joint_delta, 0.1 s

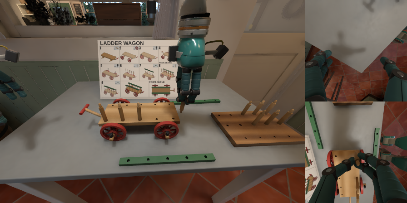R joints 103 46 -101 100 -80 67 69, 437 -103 890, -4 -3 -100, -100 -2 4, 0, tips 0 -9 145, 12 12 148, -12 2 144. L joints 73 83 -77 102 -88 72 -112, 439 379 881, 1 0 -100, -85 -53 0, 118, tips 0 69 145, 12 -67 147, -12 -67 147. Torso joints 480. Base. Head -3 36. Camera 196 -5 1051, 81 -4 -58, -5 -100 0

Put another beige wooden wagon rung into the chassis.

R514425517453519517464500t500509496i500488496m500499500 L500500500500500500500501t500500500i500500500m500500500 E500500
